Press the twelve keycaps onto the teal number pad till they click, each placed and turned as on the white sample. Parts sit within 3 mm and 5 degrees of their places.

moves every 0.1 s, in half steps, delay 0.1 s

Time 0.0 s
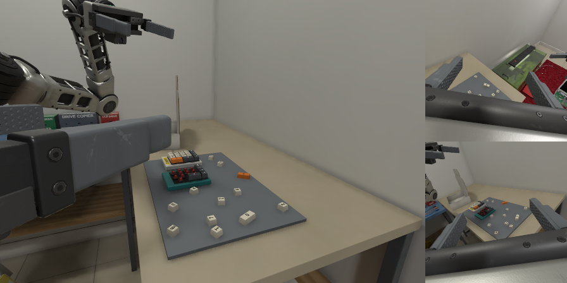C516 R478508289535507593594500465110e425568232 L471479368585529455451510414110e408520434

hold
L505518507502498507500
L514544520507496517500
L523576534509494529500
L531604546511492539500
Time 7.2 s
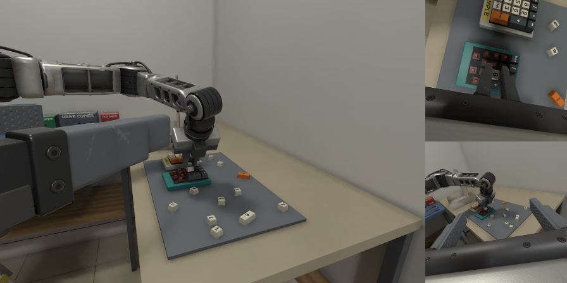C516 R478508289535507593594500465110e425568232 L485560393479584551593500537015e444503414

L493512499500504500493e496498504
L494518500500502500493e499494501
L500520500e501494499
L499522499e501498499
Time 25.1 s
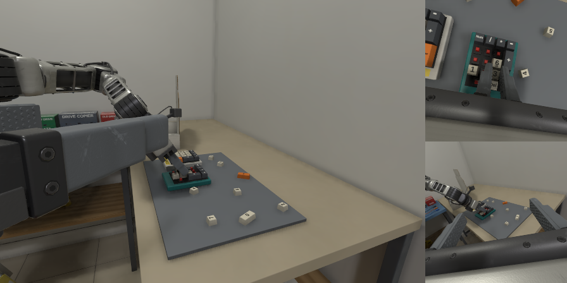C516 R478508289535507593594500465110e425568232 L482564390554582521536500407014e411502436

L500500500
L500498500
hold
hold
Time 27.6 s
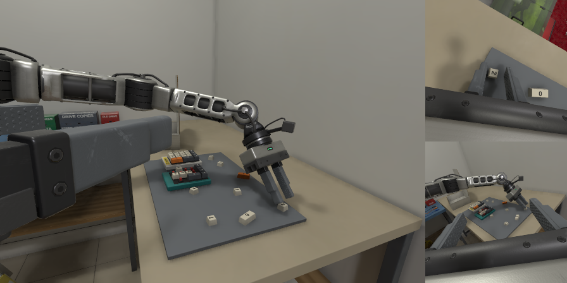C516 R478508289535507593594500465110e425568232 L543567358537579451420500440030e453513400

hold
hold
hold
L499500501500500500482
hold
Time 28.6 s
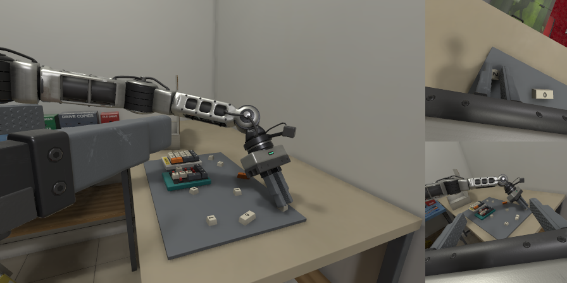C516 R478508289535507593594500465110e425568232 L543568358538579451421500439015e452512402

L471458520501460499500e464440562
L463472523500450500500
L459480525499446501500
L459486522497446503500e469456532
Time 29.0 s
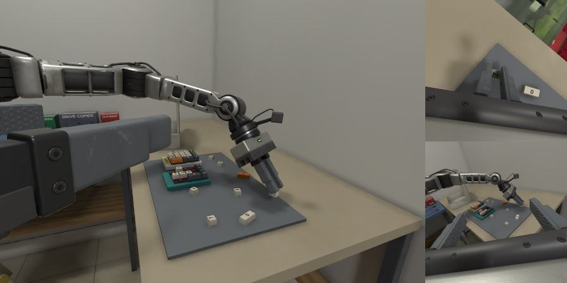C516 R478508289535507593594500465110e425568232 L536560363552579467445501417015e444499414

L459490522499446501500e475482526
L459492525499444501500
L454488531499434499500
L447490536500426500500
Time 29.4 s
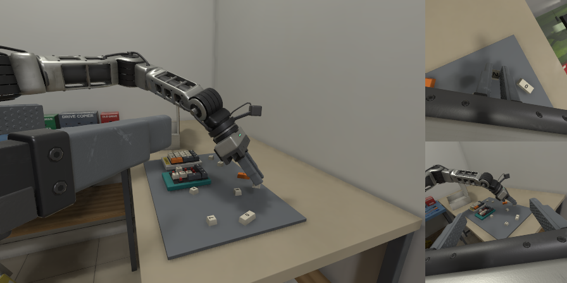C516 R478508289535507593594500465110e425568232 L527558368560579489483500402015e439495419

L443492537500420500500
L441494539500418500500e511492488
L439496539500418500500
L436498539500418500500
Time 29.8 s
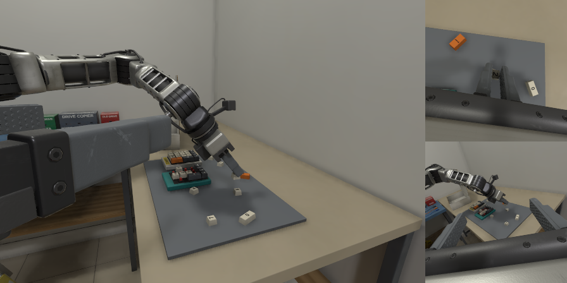C516 R478508289535507593594500465110e426568232 L514556376557578525540500408015e440494417

L434500538499418501500
L434500538500418503500
L434502535500418503500e516504485
L433504534500418503500e515498484
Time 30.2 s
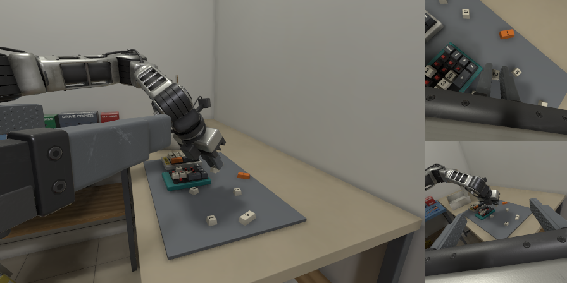C516 R478508289535507593594500465110e425568232 L500555385533578552585499447015e443495414

L433506534501420501500e509480487
L434506535500420500500e504470490
L438506531500426500500e499480499
L445510526500434500500e497484500
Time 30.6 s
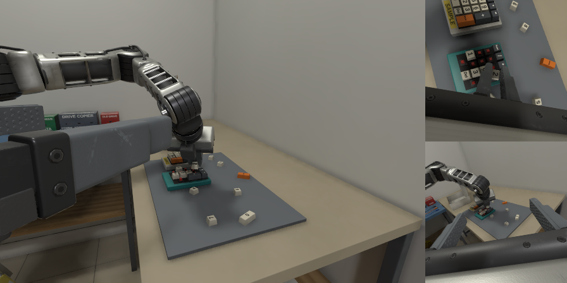C516 R478508289535507593594500465110e425568232 L486556392498579562600499504015e444491412

L460516518499452501500e496490502
L477516511500470500500e497502503
L488510505500484500500e499510504
Le499502501
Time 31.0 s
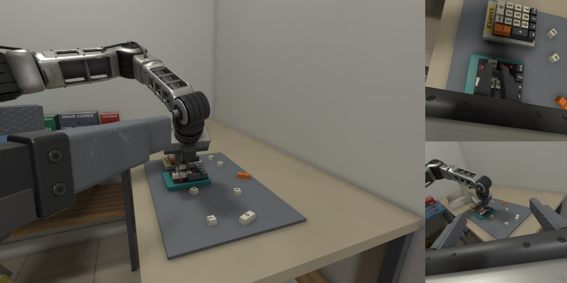C516 R478508289535507593594500465110e425568232 L478559396479578558594500535015e444491413

hold
hold
L500500500
hold
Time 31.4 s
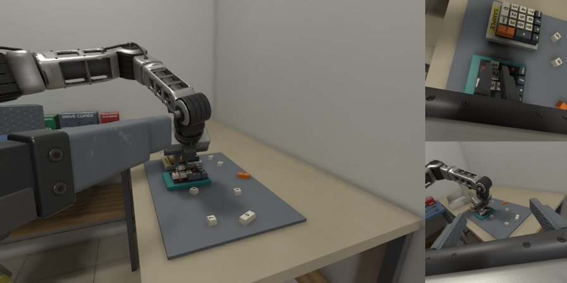C516 R478508289535507593594500465110e426568232 L478559396478579558593500536015e444491413

L500504500500500500493
L499506499500500500493
L497510500500500500493
L497516500
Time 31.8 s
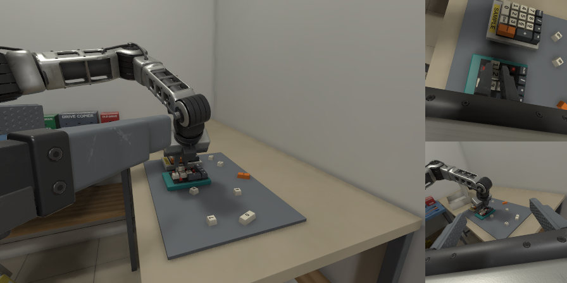C516 R478508289535507593594500465110e426568232 L478561396478579558593500536014e444491413

L497522500
L499524499
L496526499
L494534498
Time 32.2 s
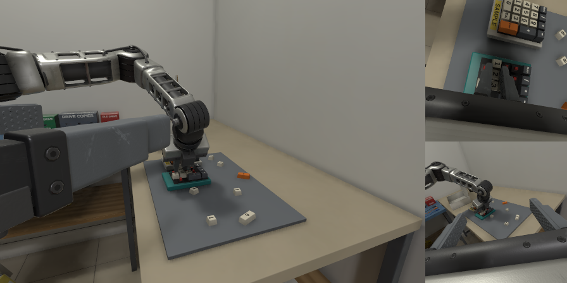C516 R478508289535507593594500465110e426568232 L478563396479578559593498536014e445493412

L493536499
L493528499
L494518500
L499506501
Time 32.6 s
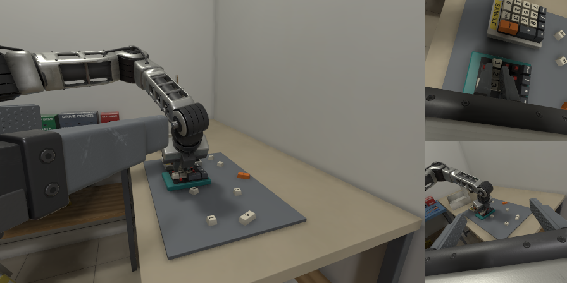C516 R478508289535507593594500465110e425568232 L478564396479578560593498536015e445493412

L500498500
hold
hold
L500498500
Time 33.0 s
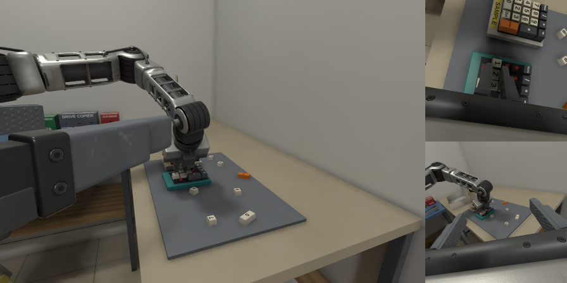C516 R478508289535507593594500465110e426568232 L478564396478579558593500536015e444493413

hold
L500498500501500501534
hold
hold
hold
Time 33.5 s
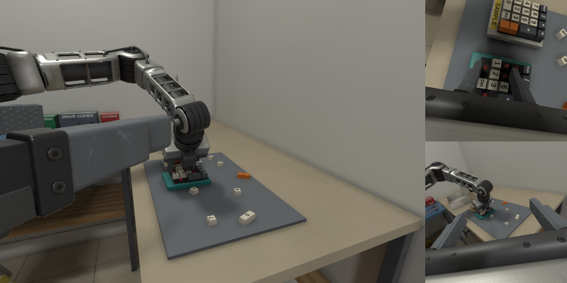C516 R478508289535507593594500465110e426568232 L478564396478578558593500536049e444493412

L513492503500506500500
L536478505499514499500
L570474509499526499500
L606482513497540500500
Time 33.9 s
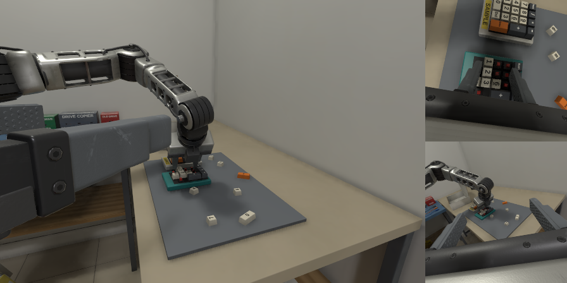C516 R478508289535507593594500465110e426568232 L486560397484579560597500526049e446491411

L627496516499550501500
L634506517500552500500
L627516516499550499500e526512462
L613528514499546499500
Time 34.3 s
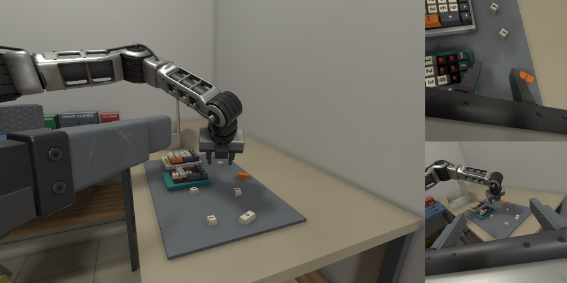C516 R478508289535507593594500465110e425568232 L513561400505580560600501490049e452493402

L584536511500534497500
L549542506500520497500
L521532503499510499500
L506516502500504500500
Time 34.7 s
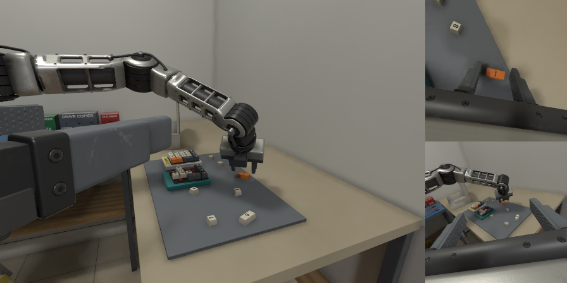C516 R478508289535507593594500465110e425568232 L525568402516580558596500473049e455499397

L500504500
L499502499
hold
L500502500500500500483
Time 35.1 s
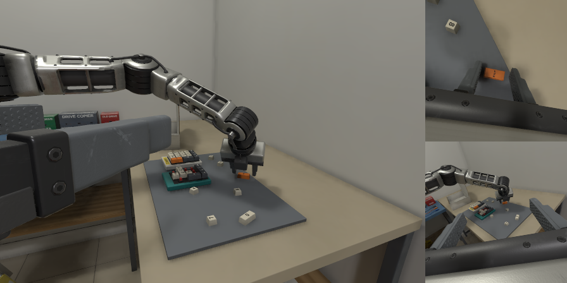C516 R478508289535507593594500465110e425568232 L525569402516580558596500473049e455499397

hold
hold
hold
L497488497500506500500
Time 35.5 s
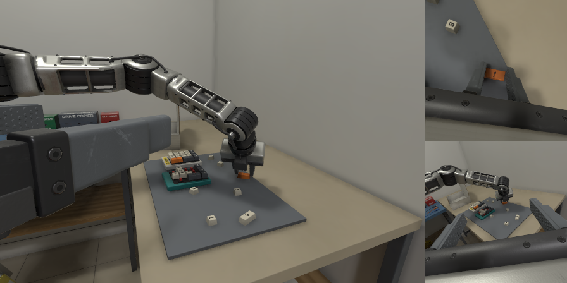C516 R478508289535507593594500465110e425568232 L525569402517580558596500472034e455499397

L490468494500520500500
L478458491500538500500
L465462488500560500500
L458472481500574500500
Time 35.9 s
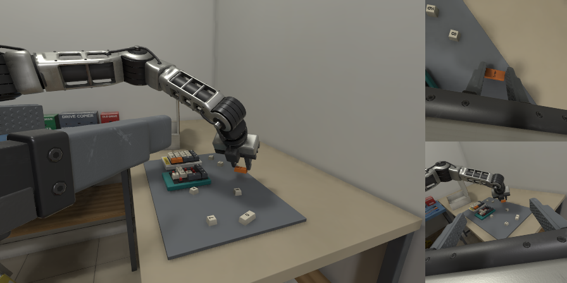C516 R478508289535507593594500465110e425568232 L521561400532579552585500447034e447491409

L455482479500578500500
L453488477499578501500e417482573
L453492474499578501500e413500568
L453494474500578500500e408518565
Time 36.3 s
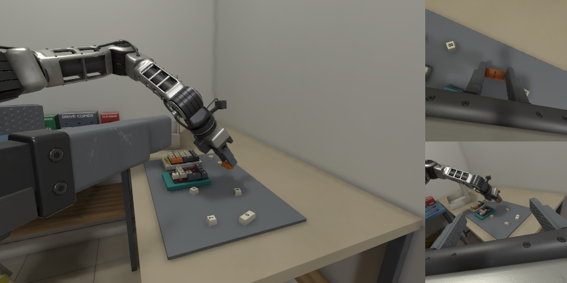C516 R478508289535507593594500465110e425568232 L510558394557580521534500406034e429488425

L453496477500576500500
L453494477500576500500
L453496477500576500500e418526535
L453498480501574501500
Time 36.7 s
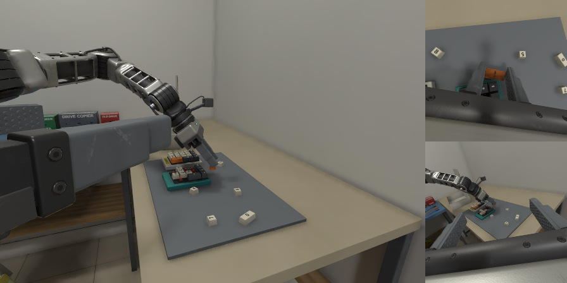C516 R478508289535507593594500465110e425568232 L501557390560579491485500401034e411493435

L455500481501572501500
L456500480500570500500
L453502480500570500500
L452504482500572500500
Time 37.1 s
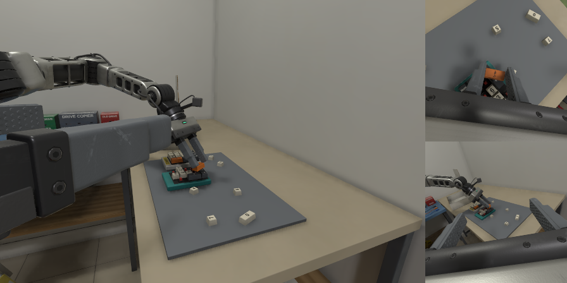C516 R478508289535507593594500465110e425568232 L491557386547580463438500421034e401497438

L455506481500570500500
L459508483500564500500
L467510486500548500500
L478512491500532500500
